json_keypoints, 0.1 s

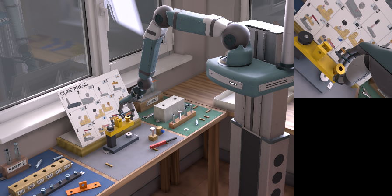R 326 -514 137, 0 0 -100, 43 -90 0, 35, tips 15 20 124, 24 71 125, 6 70 125. Base. Camera 1152 1265 1070, -43 -81 -39, -87 49 -5
{"arm": {"points": [325.7, -514.3, 256.8, 314.1, -489.0, 136.9, 337.8, -538.7, 136.8], "thumb": [14.8, 20.4, 124.3], "index": [24.3, 70.5, 125.2], "middle": [6.5, 70.4, 125.0]}, "base": [0.0, 0.0, 0.000]}

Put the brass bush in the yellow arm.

{"arm": {"points": [325.3, -514.3, 256.9, 312.7, -486.4, 137.0, 338.9, -541.0, 136.8], "thumb": [14.8, 18.9, 124.3], "index": [24.2, 73.7, 125.1], "middle": [6.4, 74.6, 125.0]}, "base": [-0.1, 0.0, -0.001]}
